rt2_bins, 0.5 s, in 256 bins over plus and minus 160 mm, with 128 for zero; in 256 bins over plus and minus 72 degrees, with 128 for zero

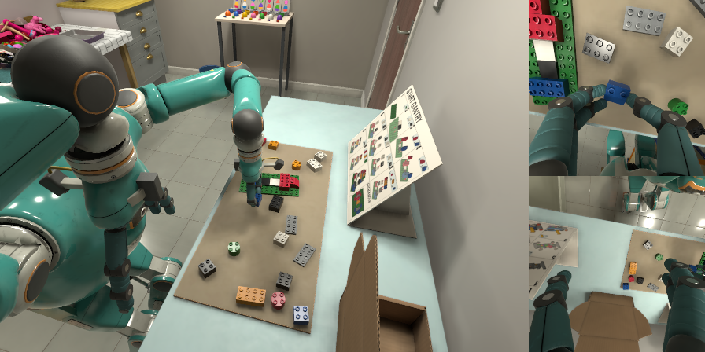R 311 -231 1118, 0 0 -100, 0 100 0, 126, tips 0 -75 146, 12 74 147, -12 74 147. L 438 99 878, 5 0 -100, -3 -100 0, 24, tips 0 20 144, 12 -21 146, -12 -21 147. Base. Camera 475 -449 1454, -1 74 -67, 100 3 2

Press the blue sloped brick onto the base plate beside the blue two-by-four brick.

0 128 128 128 128 128 128 0 128 128 128 128 128 128 128 128 128 104 212 121 130 127 145 236 128 134 131 128 123 130 128 123 130 128 128 128
